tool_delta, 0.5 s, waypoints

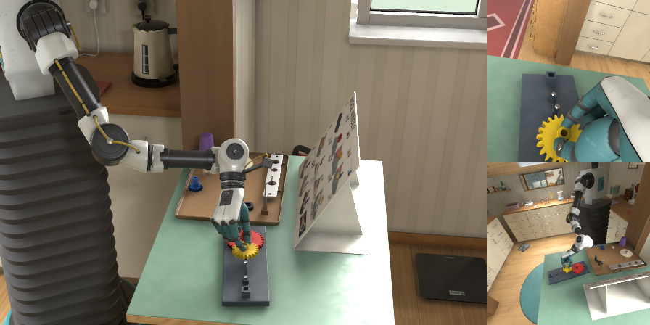R 2 1056 1430, 32 93 -19, -45 -3 -89, 4, tips 16 32 124, 16 59 125, 6 45 64, -10 42 57, -22 41 52. Base. Camera 1130, 0 50 87, 100 0 0

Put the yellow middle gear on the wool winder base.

R496500509499501502496t501514496i502487495m500500500r500501499l500501499 B500500500
